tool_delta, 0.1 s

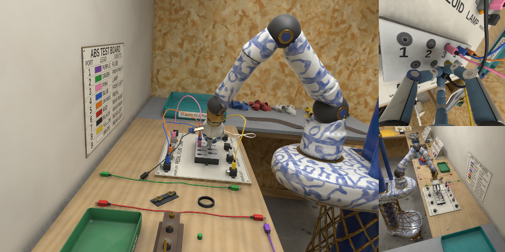R 126 435 1129, 3 80 60, 21 -60 77, 6, tips 0 -7 143, 11 5 145, -13 5 146. Base. Camera 516, 2 31 95, 100 -8 0

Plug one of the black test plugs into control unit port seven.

R500496499502499499507t499508496i469489478m533491477 B500500500
